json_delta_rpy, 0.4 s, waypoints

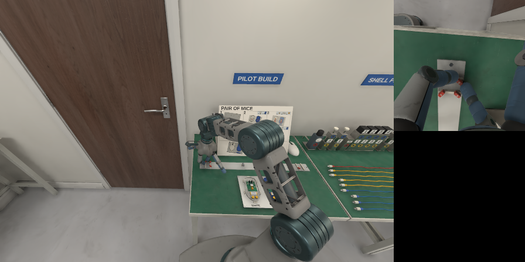R 555 22 27, 0 0 -100, 64 -77 0, 11, tips 0 -15 158, 124 0 138, 0 15 158, -124 0 138. Base. Camera 24 151 705, 76 -11 -64, -15 -99 0

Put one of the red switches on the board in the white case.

{"arm": {"position": {"x": 0.0, "y": 0.0, "z": 0.1}, "grip": 0.00, "thumb": {"thumb_x": 0.0, "thumb_y": 2.4, "thumb_z": -0.8}, "index": {"index_x": -1.5, "index_y": 0.0, "index_z": 1.5}, "middle": {"middle_x": 0.0, "middle_y": -4.2, "middle_z": -1.8}, "ring": {"ring_x": 1.5, "ring_y": 0.0, "ring_z": 1.5}}, "base": {"forward": 0.1, "left": 0.0, "turn_left": 0.0}}
